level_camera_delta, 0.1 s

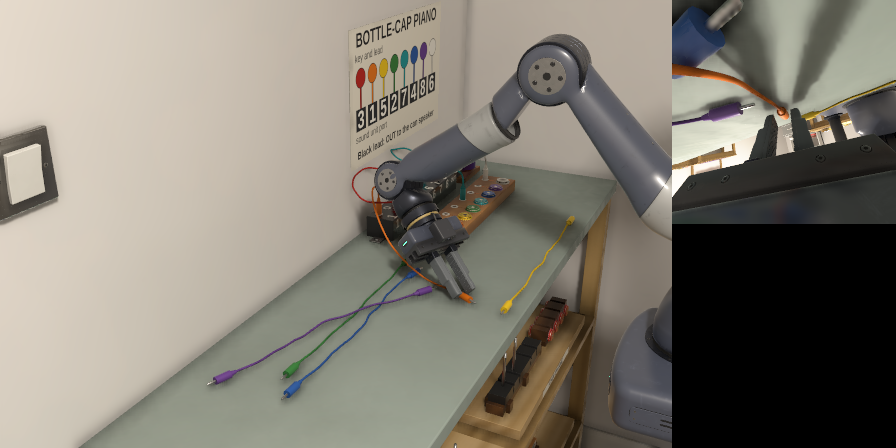R 197 627 1170, 43 64 -63, 83 -1 56, 20. Base. Camera 1467, -1 40 92, 100 2 0

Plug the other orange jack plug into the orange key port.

R502504498 B500500500
